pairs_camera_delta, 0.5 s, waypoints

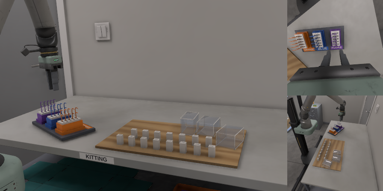R -350 -34 1130, 6 97 22, -66 -12 74, 29. Base. Camera 359, -5 -97 -23

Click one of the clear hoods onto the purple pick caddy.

position x=+0 y=-2 z=+0 rotation rx=-0.1 ry=+0.0 rz=+0.1 | base forward=+0 left=-5 turn_left=+0.0
